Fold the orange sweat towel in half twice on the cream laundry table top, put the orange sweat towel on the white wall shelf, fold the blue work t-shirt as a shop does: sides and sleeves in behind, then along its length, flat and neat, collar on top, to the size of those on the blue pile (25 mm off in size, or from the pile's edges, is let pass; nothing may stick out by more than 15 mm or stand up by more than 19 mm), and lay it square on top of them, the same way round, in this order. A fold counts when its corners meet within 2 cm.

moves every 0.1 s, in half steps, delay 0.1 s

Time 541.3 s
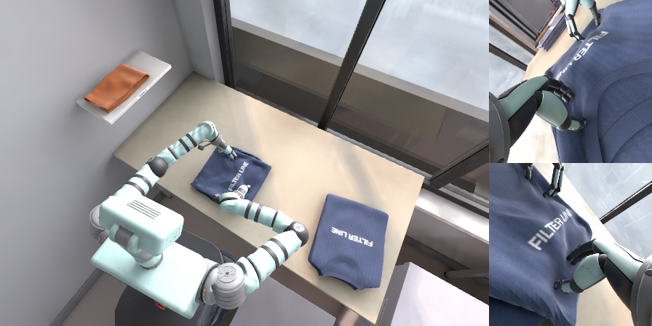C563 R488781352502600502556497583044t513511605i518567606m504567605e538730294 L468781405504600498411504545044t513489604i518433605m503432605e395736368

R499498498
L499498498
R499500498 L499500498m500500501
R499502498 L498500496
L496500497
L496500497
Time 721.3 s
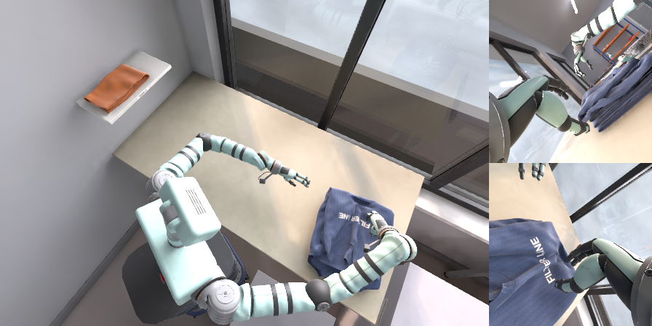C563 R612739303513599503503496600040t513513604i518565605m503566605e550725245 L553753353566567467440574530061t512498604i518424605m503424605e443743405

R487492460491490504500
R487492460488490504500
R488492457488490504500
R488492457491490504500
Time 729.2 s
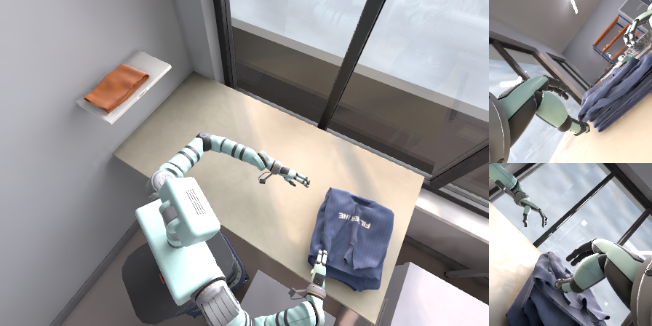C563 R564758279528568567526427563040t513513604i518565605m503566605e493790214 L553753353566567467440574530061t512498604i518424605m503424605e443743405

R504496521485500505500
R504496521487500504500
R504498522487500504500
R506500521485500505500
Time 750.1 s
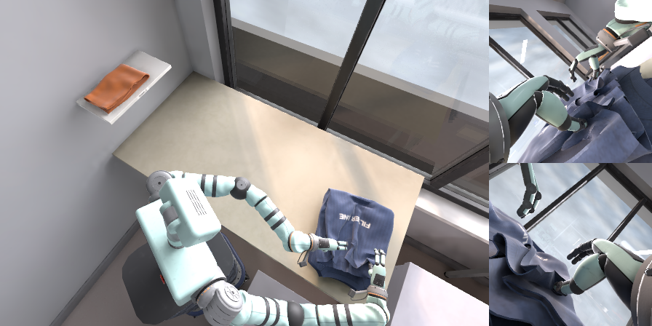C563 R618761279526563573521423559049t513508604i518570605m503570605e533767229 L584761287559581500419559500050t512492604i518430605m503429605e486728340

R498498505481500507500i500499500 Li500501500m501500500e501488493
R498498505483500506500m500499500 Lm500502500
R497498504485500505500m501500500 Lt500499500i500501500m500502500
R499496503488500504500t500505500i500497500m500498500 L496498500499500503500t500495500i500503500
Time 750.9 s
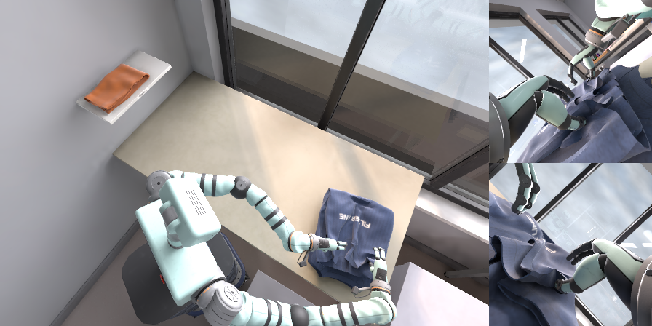C563 R618762280521578558526438574042t513513604i518567605m503568605e536761227 L583761287558581500419558500042t513487604i518433605m503433605e487725340

Rt500501500i500499500m500498500 L496498500t500499500i500501500m500502500
R496496497t500503500i500497500 L494498501t500496500i500502500
R496498497t500501500m500497500 L494498501t500499500i500502500m500503500
R495498498t500502500m500499500 L494498501t500497500m500501500
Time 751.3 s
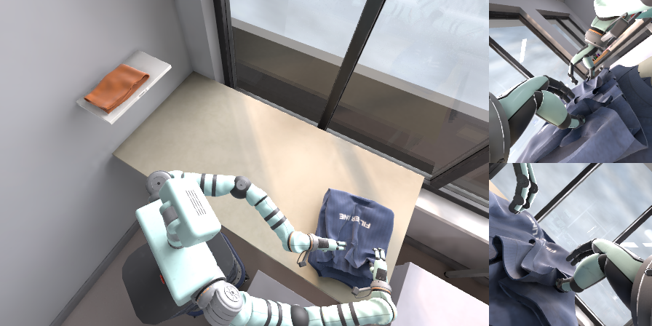C563 R618762279521579558527439574038t513515604i518564605m503566605e536761226 L583761287559581500419559500037t513485605i518435605m503434605e487725340

R495498498t500507499i500495499m500497499 L494498501t500493499i500505500m500503500
R496498497t500499500i500499500m500499500 L494498501t500499500i500500501m500501500
R496498497t500503500i500497500m500498500 L492500502t500495500i500503500m500503500
R494498496t499500501i500499501 L492500502t500500501
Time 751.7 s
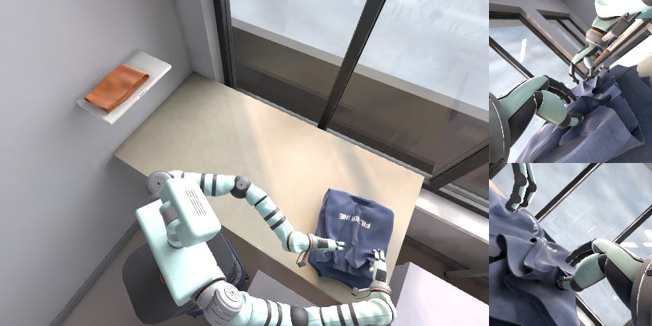C563 R618763278521579558527438574032t513517604i518561605m503563605e536761226 L582762287559581500419559500031t513481604i518438606m503437605e487725341

R494498496t500503500i500496500m500495500 L492498502t500499500m500501500
R496498496t500504500i500496500 L492498502t500494498i500506499m500503499
R496500496t500505500i500494500m500495500 L491500500t500495500i500504500m500505500
R496500496i500495500m500495500 L491500500i500504500
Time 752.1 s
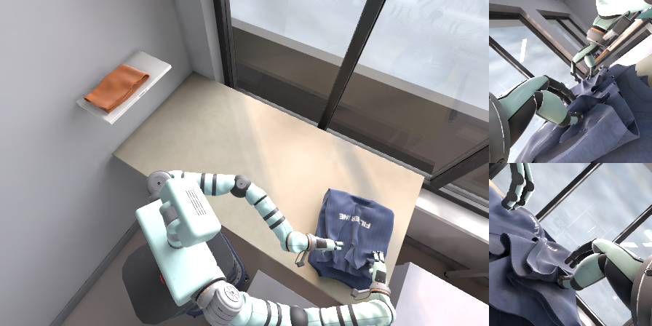C563 R618763277521579558527438574025t513521604i518557605m503559605e535762225 L581762287559581500419559500023t513477604i518443605m503440605e487726342

R496500496t500504500i500495500m500495500 L492500502t500498501i500503501m500504501
R494500496t500504500i500495500m500495500 L492500502t500496500i500504500m500505500
R494500496t500504500i500495500m500495500 L491500500t500495500i500505500m500505500
R496500496t500504500i500495500m500495500 L490500498t500495500i500506500m500506500
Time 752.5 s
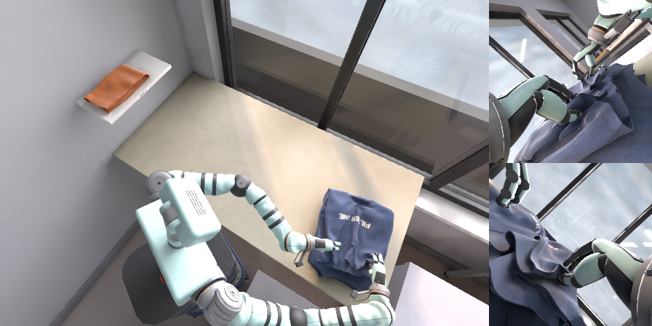C563 R617764276521579558527438574014t513526604i518551606m504553605e535762225 L580763287559581500419559500014t513473605i518447605m504446605e487726343

R496500496t500504500m500495500 L491500500t500496500i500505500m500505500
Rt500504500 Lt500499500i500501500m500501500
R496496500t500504499i500496499m500499500 Lt500492497i500505498m500503498
Rt500509497i499492498m500497499 Lt501486495i499509497m500505498
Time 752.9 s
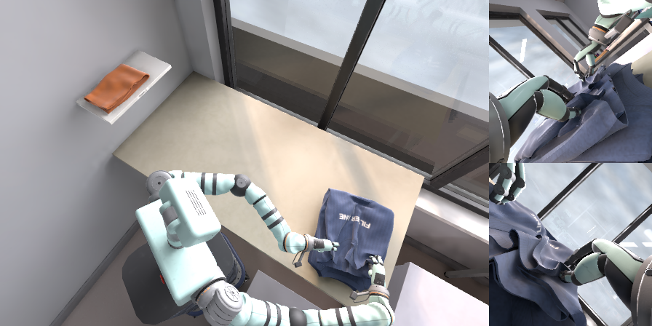C563 R617765276521579558527438574004t513530605i518547605m504547605e534763224 L579764287559581500419559500006t513469605i518452605m504450605e486727343

Rt501514495i499489496m500495498 Lt501484494i499510496m500506498
Rt501514495i499490496 L496496500
Rm500496498
Rt501514495i499490496
Li500510496
Ri499489495
Rt502514494
Lt501485494
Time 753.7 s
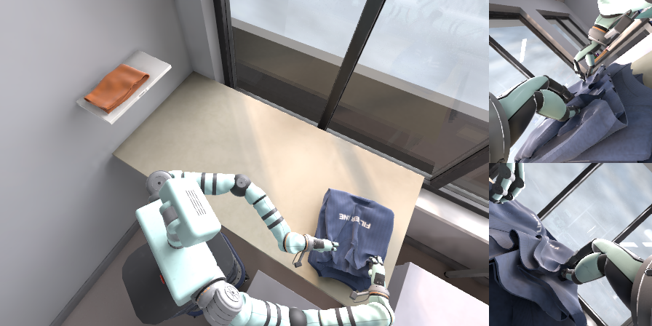C563 R617765276521579558527438574000t512533604i516544605m503545604e534763224 L579764287558581500419558500001t513467604i519454605m503453605e486727343

hold
Rm501496499
hold
hold
Rm500497498
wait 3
R496492497502500499500 L494494501501500497500
R496488496504500498500 L494490501500498496500
R496486496505500497500 L494488501499498494500
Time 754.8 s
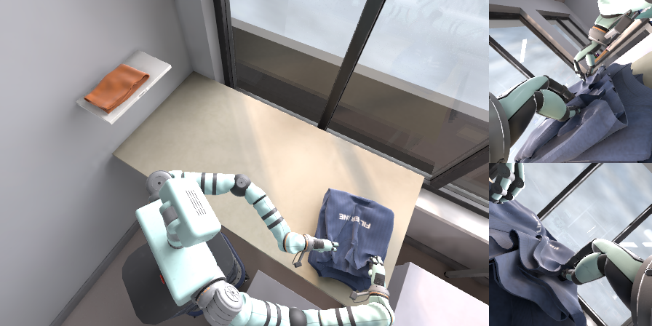C563 R617764275521578559526438574000t512533604i515544605m504544604e534763224 L579763287559580500420559500001t514467604i519454605m503453605e486727344

R497486495505500497500 L493488499501498493500
R496486493505500497500 L493488499501498493500e500496496
R496486493505500497500 L490488498499498494500e502490495
R496488493505500497500 L490490498501498493500e503492496
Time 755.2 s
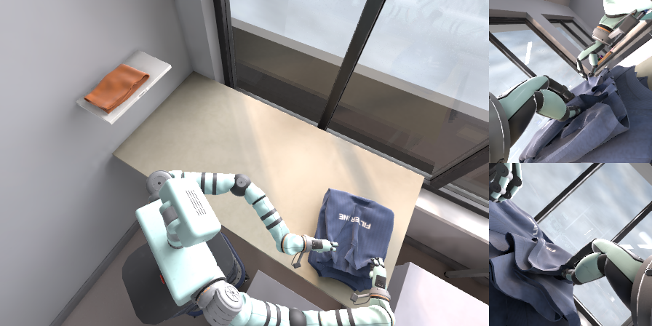C563 R617762274522576561525435571000t512533604i515544605m504544604e534763223 L578762287563578501422563499001t514467604i519454605m503452605e486727344

R497492490506502499500 L490492498501498493500e502494495
R497492490506502499500 L490492498501498493500e500500496
R497492490507500496500 L490492498500498491500e498506496
R496492488507500496500 L488496499500496491500e500510496
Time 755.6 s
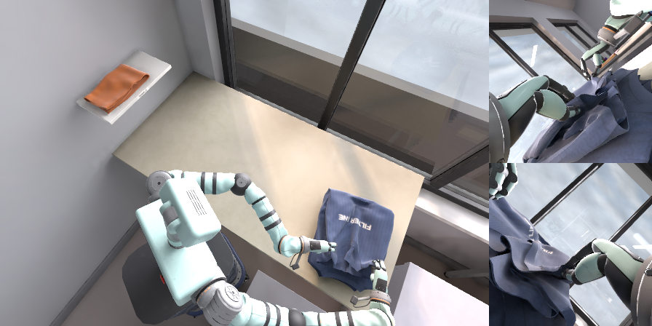C563 R617761272524573565525431568000t512533604i515544605m504544604e533764223 L577760286567574502426567498001t514467604i519454605m503452605e487725344

R496492488505500497500 L487494497500496491500
R496494488505500497500 L487494496501498493500
R498494487505500497500 L487494497501498493500
R498494487507500496500 L487496497500498491500
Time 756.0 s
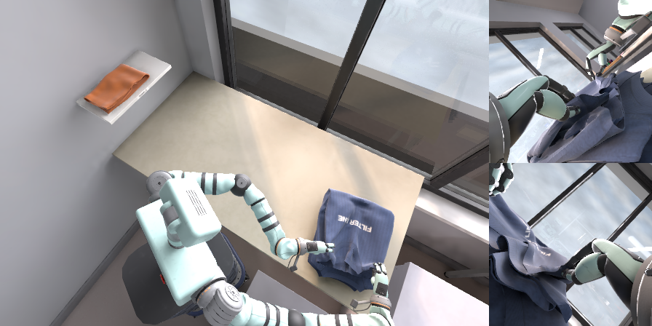C563 R617760270525569568524427565000t512533604i515544605m504544604e533765222 L575760286571570504430571497001t514467604i519454605m503452605e486727344

R497492486507500496500 L485496496500498491500
R497494486505500497500 L485496496501496493500
R497496486506500499500 L485496496501496493500
R497496486506502499500 L485496496501498493500
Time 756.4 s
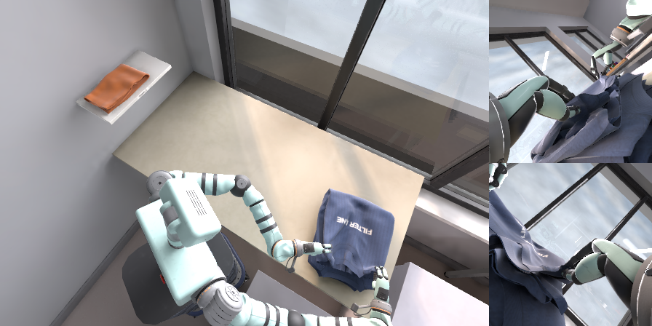C563 R617760267526565572522424561000t512533604i515544605m504544604e532765222 L573759285575566506435575496001t514467604i519454605m503452605e486730343

R498494487505502497500 L487496496499498494500
R500494487505500497500 L487496496499498494500
R500496487505500497500 L485496496501498493500
R498496487504500498500 L486498498501498493500
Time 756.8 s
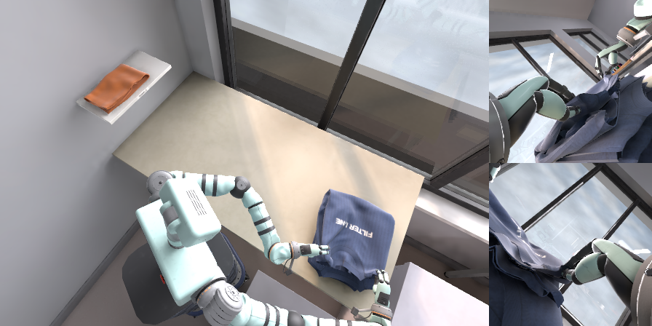C563 R618759263527561574521421557000t512533604i515544605m504544604e532765221 L571759284578562507438579495001t514467604i519454605m503452605e486732343

R496496488504500498500 L487498497499498494500
R496496493
hold
hold
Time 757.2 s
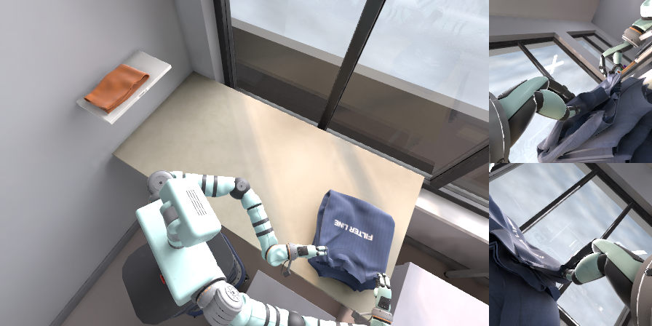C563 R618759261528559576520419555000t512533604i515544605m504544604e532765221 L569759283581559508442581494001t514467604i519454605m503452605e485734343

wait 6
R496496497 L496496500502500499500
R496496496502500499500 L493498499501500497500
R497498495 L492498497
R497498495504500498500 L492498497501500497500
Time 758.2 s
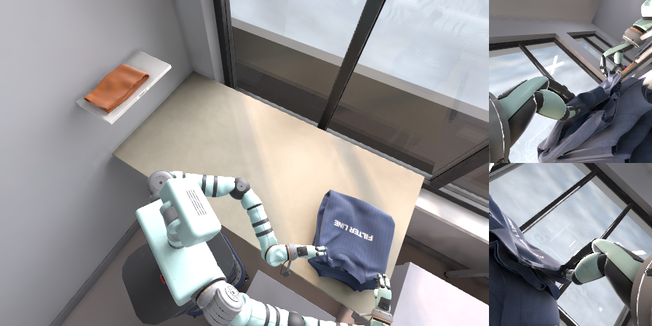C563 R618760260528558576520419554000t512533604i515544605m504544604e532764221 L568759283581558508442582494001t514467604i519454605m503452605e485735343

R496496493 L492498497500500496500
R496498493504500498500 L490500498500500496500
R498498492504500498500 L490500498502500495500
R498498492504500498500 L490498498
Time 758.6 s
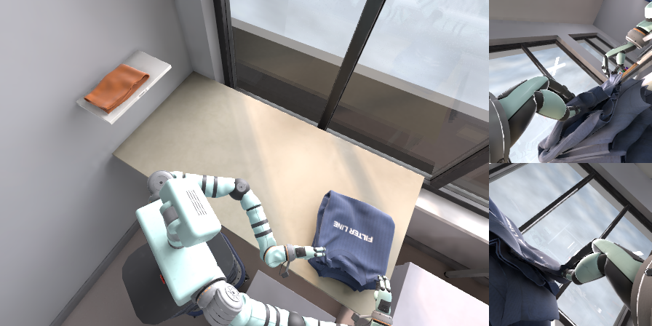C563 R618760259529556578519417552000t512533604i515544605m504544604e532764221 L567760283583556508445583494001t514467604i519454605m503452605e485736343

R496498491504500498500 L490498498500500496500e499498494
R496500491504500498500 L492500497500500496500
R496500493504500498500 L492498497500500496500
R496498493504500498500 L490500498
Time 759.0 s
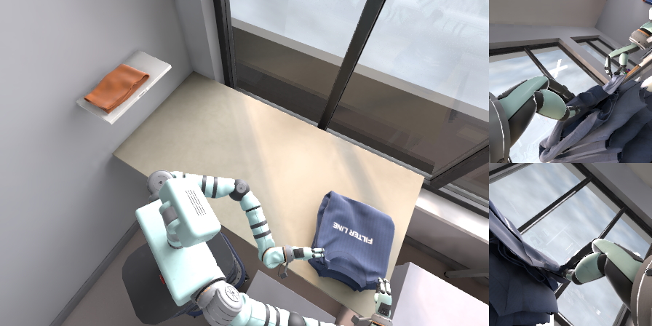C563 R618761257529553580518415550000t512533604i515544605m504544604e533764221 L566760282584553509447585495001t514467604i519454605m503452605e484736342

R498498492 L490500498501500497500
R498498492502500499500 L492498497500500496500
L493498499500500496500
R496496497502500499500 L493498499
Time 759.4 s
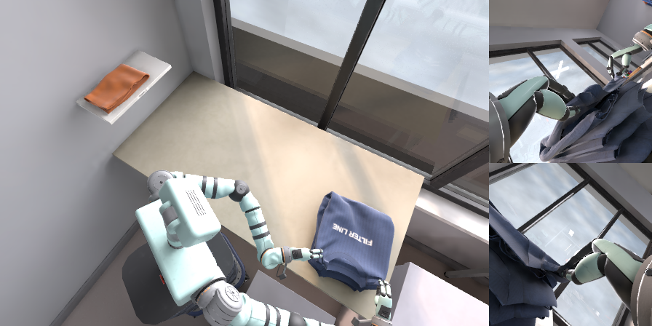C563 R619761255530551581517414548000t512533604i515544605m504544604e533763220 L565761281586551509450586495001t514467604i519454605m503452605e484738341

R496496497
hold
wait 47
R496500500 L496498502
R495504498 L496500500
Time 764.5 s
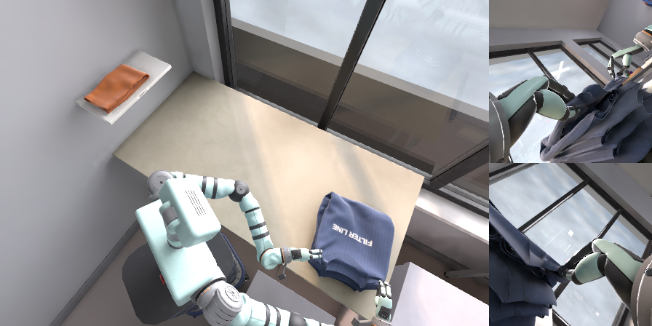C563 R619761255530551581517414548000t512533604i515544605m504544604e533763220 L564761281586550509450586495001t514467604i519454605m503452605e484738341

R495504498502500499500 L496502500
R495504498 L496502500
R495506498 L497502499
R495506498500502500500 L496500497
